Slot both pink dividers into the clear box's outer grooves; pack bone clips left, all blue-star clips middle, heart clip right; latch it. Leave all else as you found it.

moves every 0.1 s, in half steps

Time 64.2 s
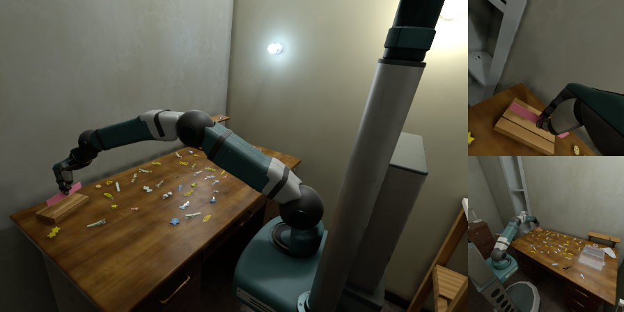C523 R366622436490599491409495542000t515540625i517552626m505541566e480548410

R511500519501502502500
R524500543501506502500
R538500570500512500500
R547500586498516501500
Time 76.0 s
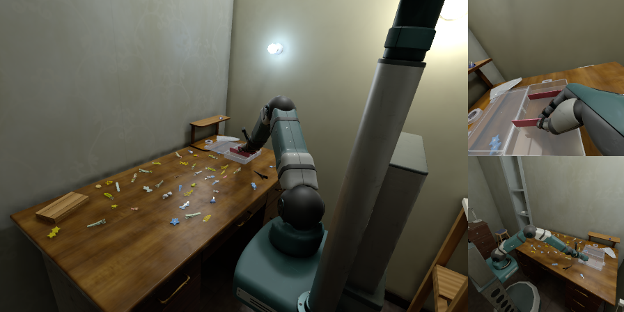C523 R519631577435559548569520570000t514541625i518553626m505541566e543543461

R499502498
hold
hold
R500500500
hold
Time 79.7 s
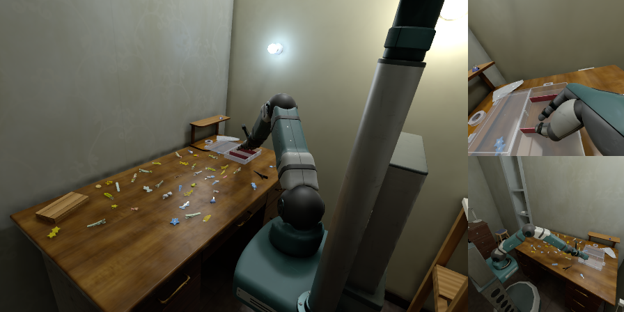C523 R519625577435559548569520570000t514532624i518553626m505541566e543541459

R500462500t500499500
R498482501
R500492500
hold
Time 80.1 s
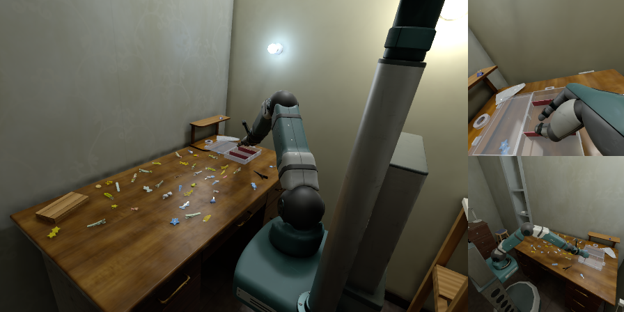C523 R519622577435559547569520570001t513531624i518553626m505541566e544538458

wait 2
Rt500496501i500509502
Rt500483502i499522503m500500502
Rt501470501i498542500m501501505
Rt502465499i498541497m501503506
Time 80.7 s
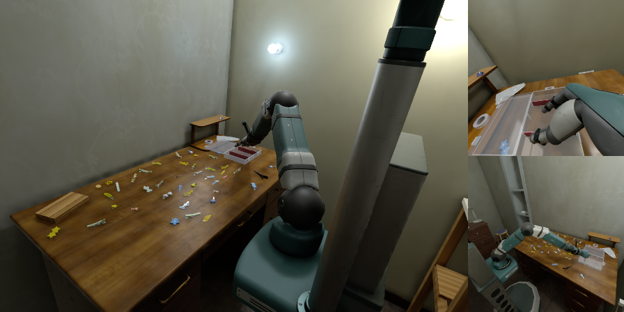C523 R519622577435559547569520570037t514510627i516583629m506542569e544538458

Rm501502505
Rt501485497i499515496m500501504
Rt500492498
hold
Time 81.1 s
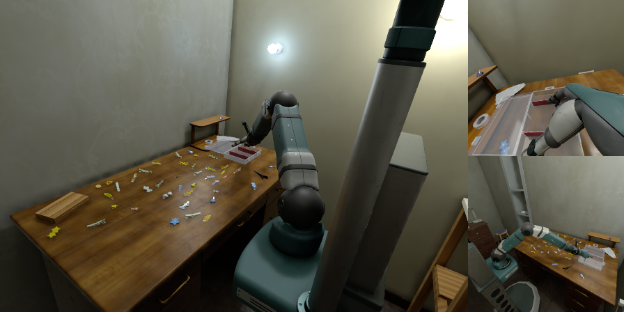C523 R519622577435559547569520570070t515489623i515605624m506543574e544538458

hold
R497500497t500501500i500499500
R492502481500494494500t500513501i500488501
R483504459500488487500t500516500i500488501
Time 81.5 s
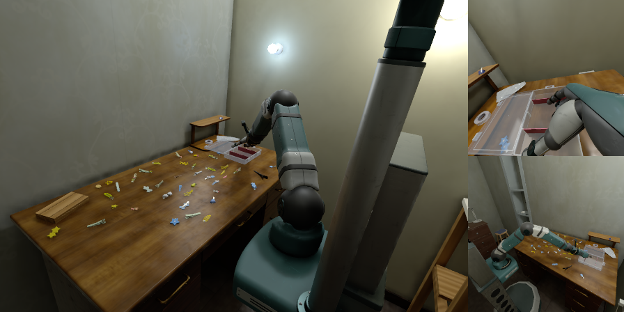C523 R518622574435561546568518572060t515495624i515597625m506543574e543537457

R474504433499480480500t500514497i500485495
R466506414498474476500t500511491i500487487
R461508407498472473500t501512484i501487483
R459510406498470473500t501509486i501490488
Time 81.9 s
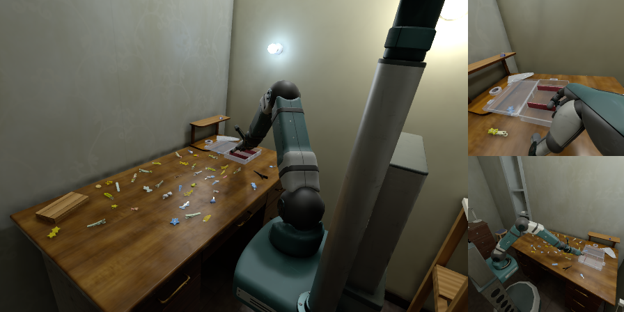C523 R512624557440572534556508582033t516513613i516579610m506543574e542529450

R461510407499470474500t501511491i501490495
R458508407499468474500t501511496i501490499
R459508409499468474500t501510499i501495500
R458510410499468474500t500502500i501497500
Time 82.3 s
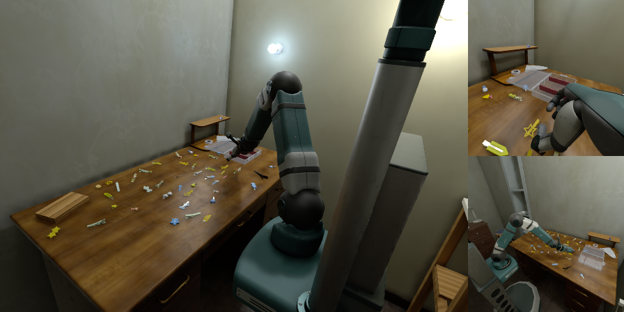C523 R505626538448582522537499593017t517525607i517569608m506543574e540522441

R459510412501468476500
R460508413501468476500t500499500
R461508415502468477500t500499499
R461508415502468477500t500502499i500497499m500500498
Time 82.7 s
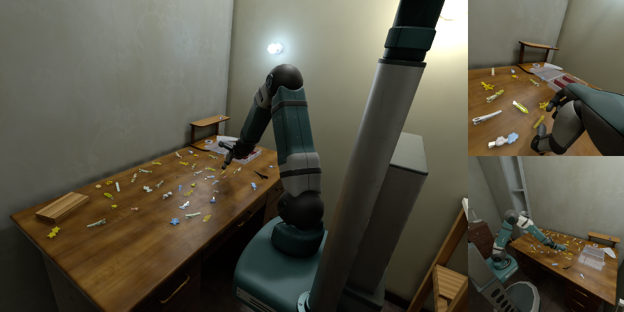C523 R498628520458590513515493599018t517523606i518568608m506543574e538517433

R461508417500466479500t500503500i499499500m501500500
R461508417500466479500t500502500i500498499m500500499
R463508419502466480500t500501500i500501500m500500501
R464508420504466480500
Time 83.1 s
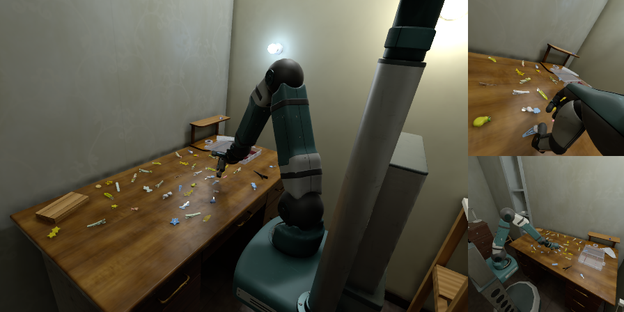C523 R491630503470595506490491599014t517526606i517567607m506543574e536513426

R462506422504464480500
R464506423503464482500
R465506425504466483500
R465508425504466483500
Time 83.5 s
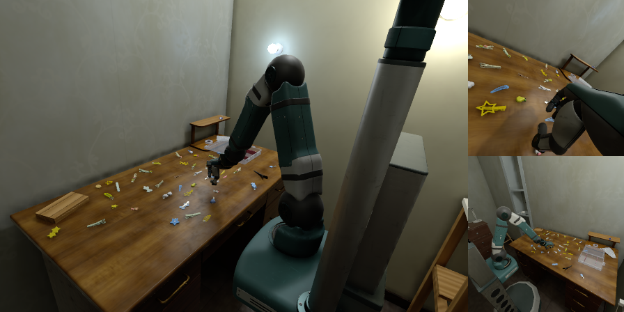C523 R486632488482598503464490593015t517526606i517568607m506543574e535511420

R465508425504464483500
R466508426505464485500
R466508429505464485500
R466506429505464485500
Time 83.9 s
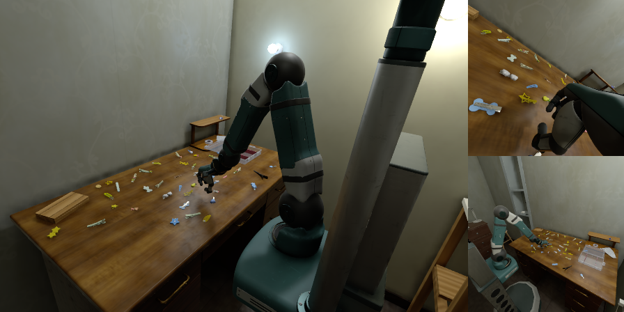C523 R480634473492600504441492580015t517526606i517568607m506543574e533509414

R466506429505464485500
R469506429507464486500
R471506435508466488500
R474506441507468489500
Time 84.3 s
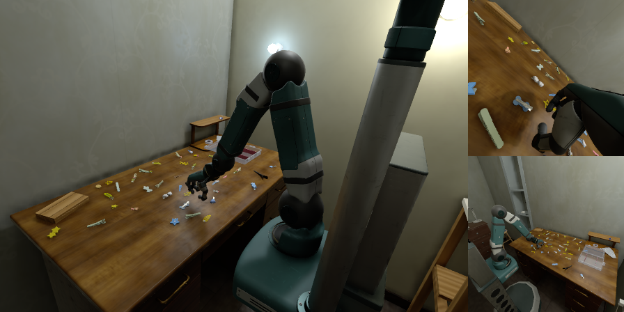C523 R475635460500600509422495563015t517526606i517568607m506543574e532508410

R479504457503476492500
R485502470502486496500
R491502484500492497500
R494502490
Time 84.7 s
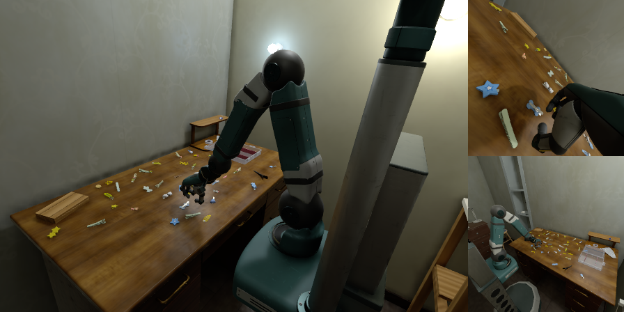C523 R472635455503599511416497554015t517526606i517568607m506543574e531508408

R496500493500498500500
R499500496500498500500
hold
hold
hold
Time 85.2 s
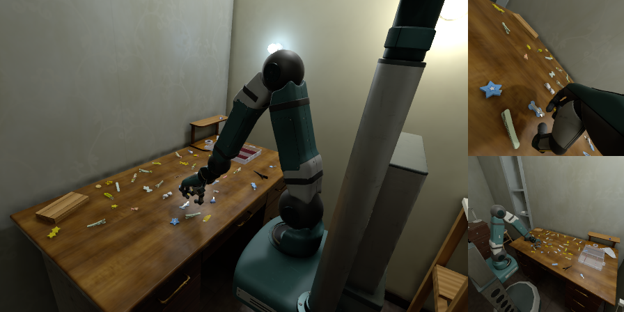C523 R472635455503599511416497554015t517526606i517568607m506543574e531508408

R488504502
R477510501500498500500
R467520502500496500500
R467526502500494500500
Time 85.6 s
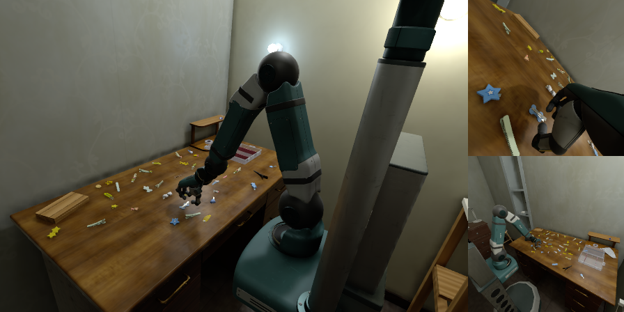C523 R468637455503599510415497552015t517526606i517568607m506543574e528509410

R477526501
R490522501
R497516500
R499512498
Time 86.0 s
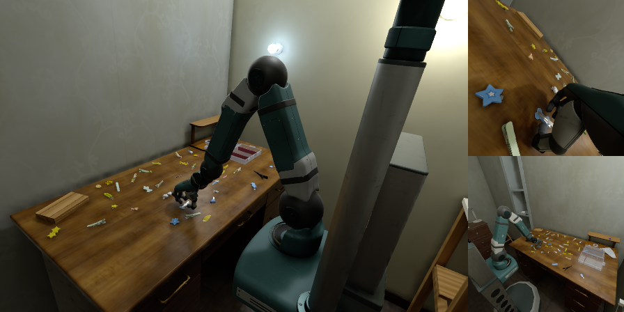C523 R465642455503599510414497551015t517526606i517568607m506543574e523512413

R499508498
R500506500
hold
hold
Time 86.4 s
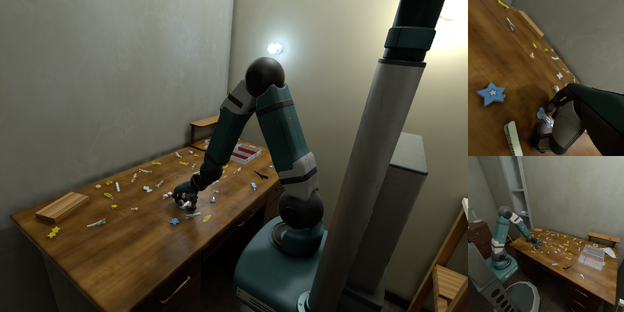C523 R465643455503599510414497551015t517526606i517568607m506543574e522513414

hold
R500502500
hold
R502502499
hold
Rt500500501
R500502500
Rt501505501i500495501
Rt501505500
hold
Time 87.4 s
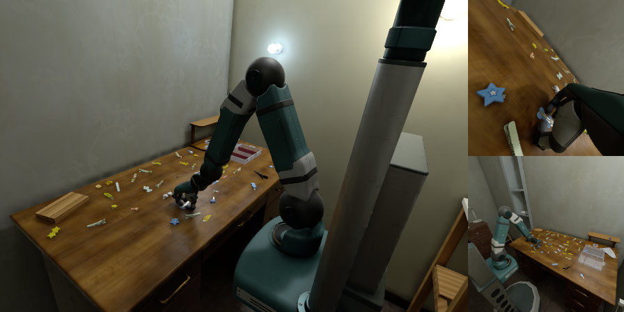C523 R465643455503599510414497551009t518530606i518564608m506543574e522513414

Ri500495500
Ri501495500
Rt500501500i501495500
Rt500503500i501495500
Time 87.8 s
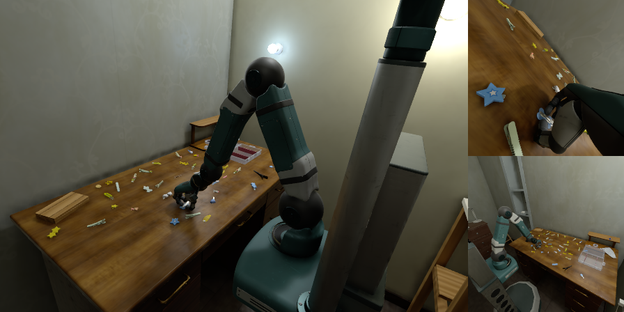C523 R465643455503599510414497551004t518532606i519559608m506543574e521513414

Rt500503500i500495500
Rt500504500i500495500
Rt500499500i500499500
Rt500502498i500498498m500500499
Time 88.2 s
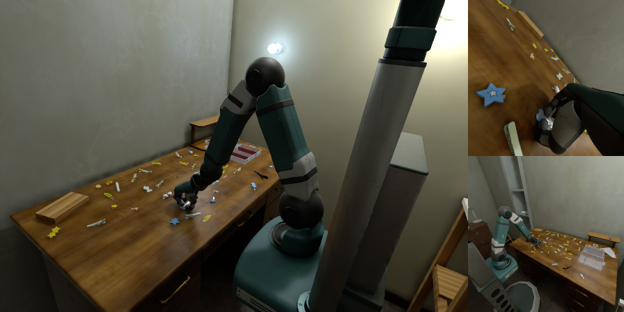C523 R465643455502599510414497551002t518533607i518557608m506543574e522513414

Rt501503498i501497498m500500497
hold
R500498500t500504498i501495498m500500497
R500492500m500500497
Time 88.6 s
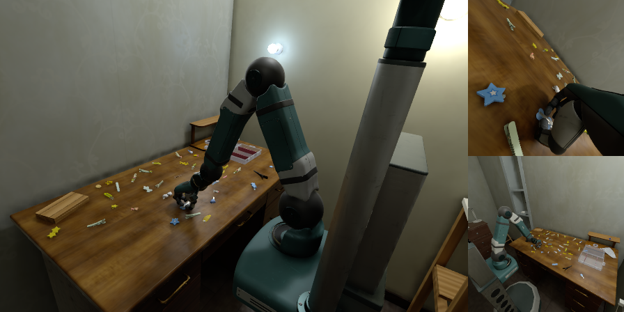C523 R465643455503599510414497551002t518534606i519557608m506543571e522513414

R500484500m500500497
R501476502m500500497
R501468502
R500462500m500500497
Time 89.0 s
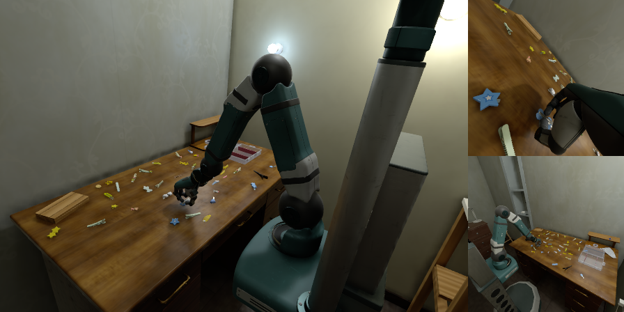C523 R465638455503599510414497551001t518534606i519557608m506543567e525511411

R500468500
R500478500m500500497
R500488500
hold
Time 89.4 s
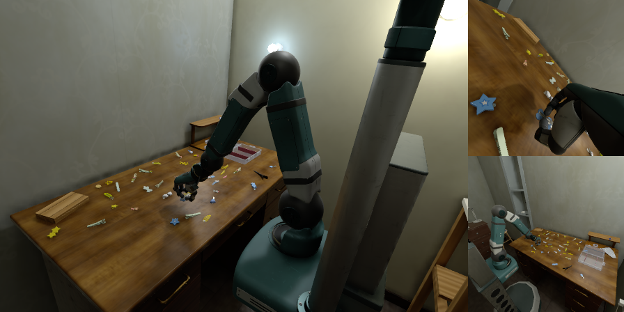C523 R465634455503599510414497551001t518534606i519557608m506543564e529509408

Rm500501499
hold
R503500503500502500500
R510500518498508501500
R518498537497516503500
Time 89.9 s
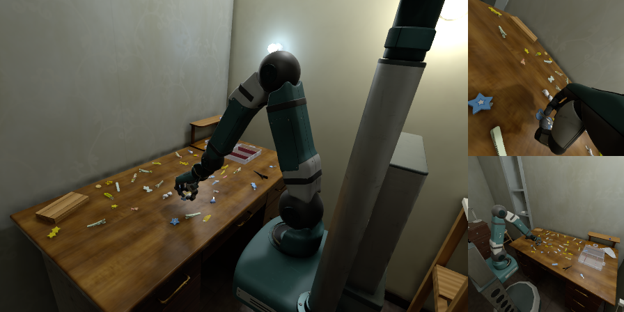C523 R466634457502600510416497554002t518534606i519557608m506544563e529509408

R528496560497526505500
R538496578495532507500
R544496589494536508500
R547496592494538508500
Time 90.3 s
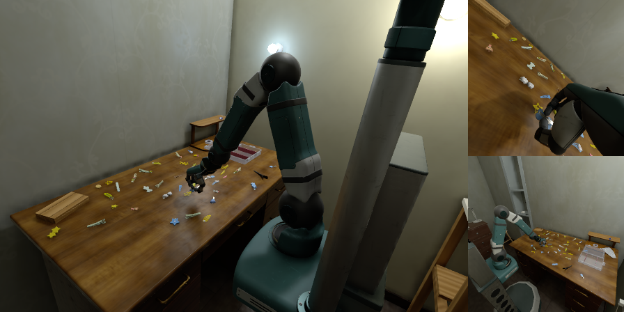C523 R473633472499600505430496572002t518534606i519557608m506544563e531509413

R549496595495538510500
R549494598497536508500
R552496601498536510500
R553496602496536511500t499503499m500501499
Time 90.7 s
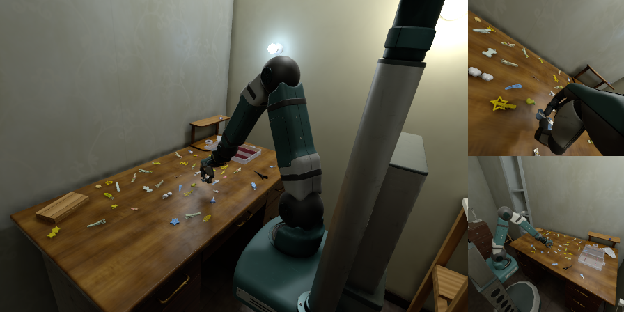C523 R482632491493600503451494587002t518534606i519557608m506544563e532511420

R556496602496536511500
R554494604496536511500
R554494604498534513500
R554496604499534511500
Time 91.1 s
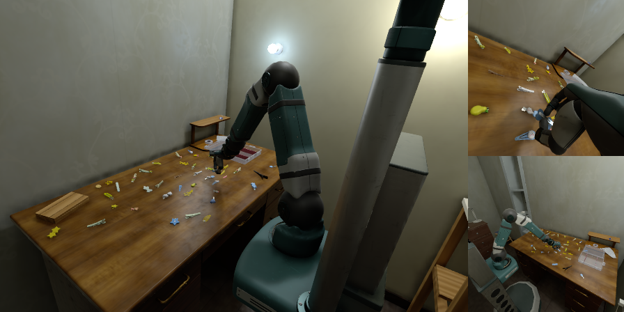C523 R492631512485599502475494597003t518534607i519557608m506545562e534515429

R554496601499532511500
R553494602499530511500
R553494602499530511500
R553494602499530511500
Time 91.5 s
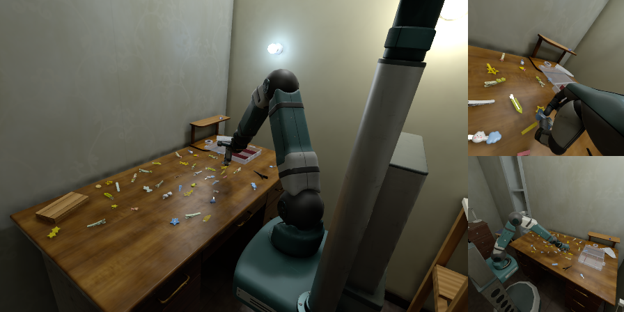C523 R501630533478597504497495600003t518534607i519557608m506545562e537520438

R553496602499528511500
R553496599499528511500
R553496599500526513500
R550496599500526513500
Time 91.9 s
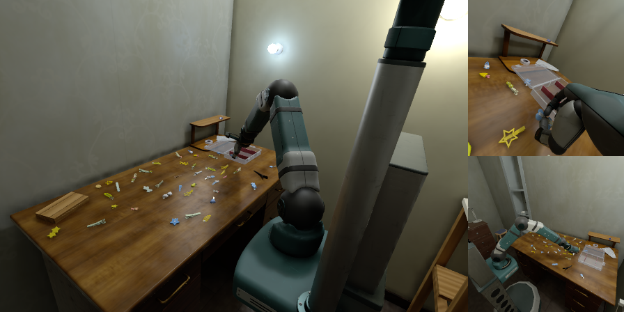C523 R511629553470595508516497599003t518534607i519557608m506545562e540528449

R548502596502524512500
R545508587502522512500
R535516562502516509500
R522522539501508504500
